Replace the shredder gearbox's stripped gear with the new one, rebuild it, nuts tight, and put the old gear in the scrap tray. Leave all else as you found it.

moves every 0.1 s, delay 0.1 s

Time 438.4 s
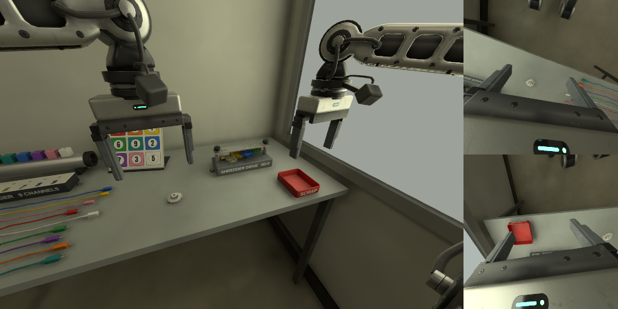C528 R550542335500600500410500457110e603499288 L465539312501600500410501457110e416495260

hold
B503500498
B513500491
B525500482
B537499474
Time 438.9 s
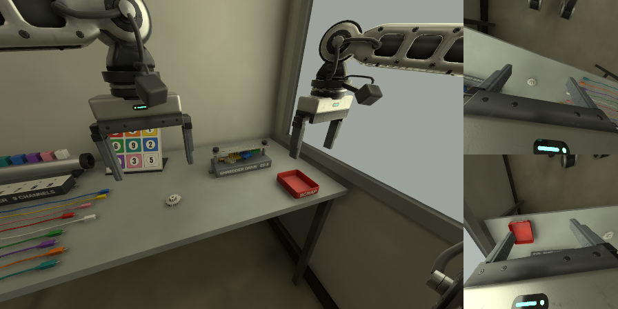C528 R550542336500600500410500457110e603499289 L465538312501600500410501457110e416495261

R500501501 B547498467
B555498461
B561498457
B563498456
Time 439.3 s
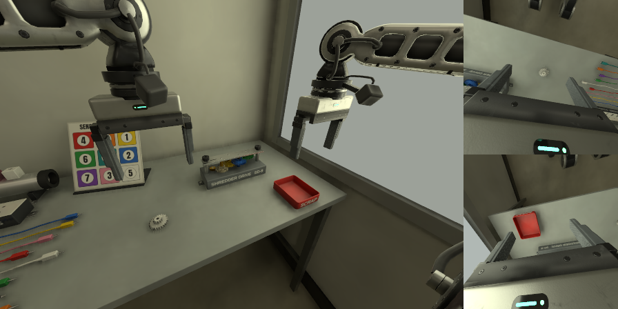C528 R550542335500600500410500457110e603500288 L465539312501600500410501457110e416495260

R501500500 L501500501 B563497456
B560497457
B555498460
R500500500 L500500499 B548499466
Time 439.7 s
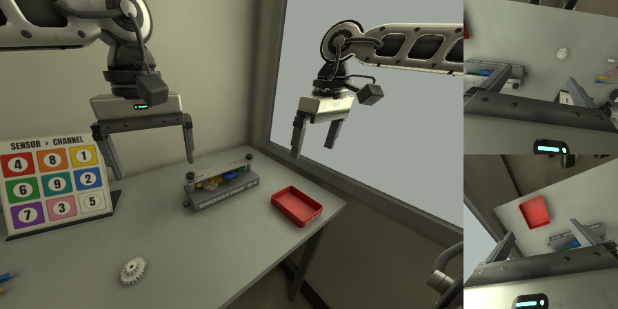C528 R550542335500600500410500457110e603500288 L465539312501600500410501457110e416495260

B539499473
B527499481
R500499499 B514500489
R499499499 L500499498
